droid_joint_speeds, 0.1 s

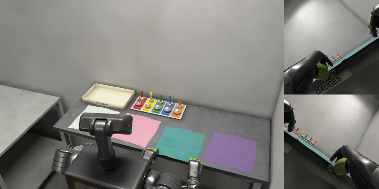R joints -19 39 -15 118 -82 -22 111, 456 -241 0, 83 11 -54, 54 8 84, 4, tips 15 37 124, 15 66 125, 6 44 74, -10 40 66, -21 39 60. L joints 49 16 -105 104 -50 -93 102, 457 -37 -1, 84 -10 -54, -53 6 -84, 4, tips 15 -37 125, 15 -68 126, 6 -44 75, -10 -40 66, -22 -39 59. Torso joints 390. Base. Camera -571 -404 1172, 76 32 -57, 36 -93 -5

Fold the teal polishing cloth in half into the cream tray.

[0.01, 0.00, 0.03, 0.01, -0.01, 0.01, 0.04, 0.99, 0.000, 0.000, 0.000, -0.002, -0.023, -0.004, 0.000, 0.000, 0.000, 0.000, 0.000, 0.000, 0.000, 0.000, 0.000, 0.03, 0.00, 0.03, 0.02, 0.03, 0.02, -0.03, 1.00, 0.000, -0.004, -0.012, 0.007, 0.042, -0.009, 0.000, 0.000, 0.000, 0.000, 0.000, 0.000, 0.000, 0.000, 0.000, 0.000, 0.000, 0.000, 0.00]
